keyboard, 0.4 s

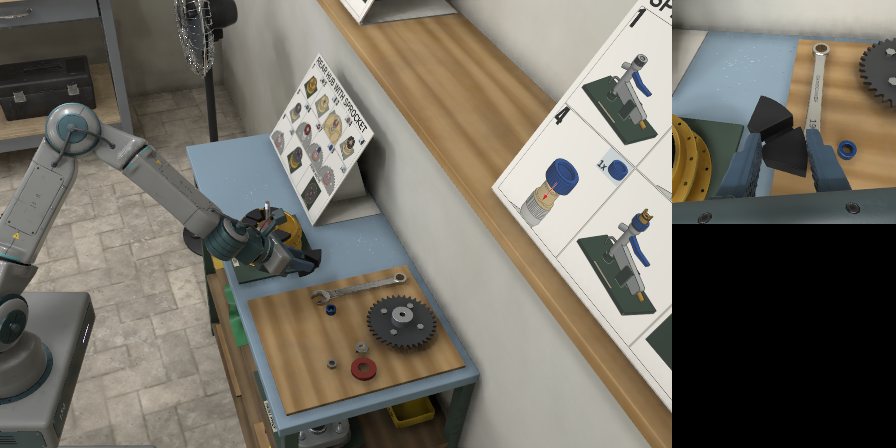R -30 1115 1144, 66 63 40, 53 -1 -85, 36. Base. Camera 2067, 3 66 75, 100 -4 0

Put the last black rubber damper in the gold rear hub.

> a14 r9 w50 q16 x36
